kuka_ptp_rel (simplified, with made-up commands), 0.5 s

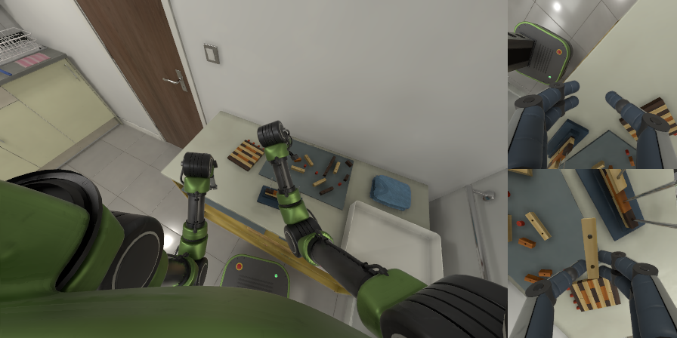R joints -32 25 102 -38 -105 -130, 556 2 179, 0 0 -100, -82 57 0, 11, tips 0 -14 145, 12 14 147, -12 14 147. L joints 4 -7 140 -12 -94 -166, 414 268 156, 0 0 -100, 92 39 0, 35, tips 0 27 146, 12 -25 147, -12 -26 147. Torso joints 678. Base. Camera 102 16 800, 53 11 -84, 21 -98 0

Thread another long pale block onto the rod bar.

R: PTP_REL {A1 -4.37, A2 -5.71, A3 15.80, A4 7.29, A5 -1.68, A6 -15.89}
R: GRIP(0.0)
L: PTP_REL {A1 0.00, A2 0.08, A3 -0.12, A4 0.00, A5 0.01, A6 0.00}
L: GRIP(35.4)
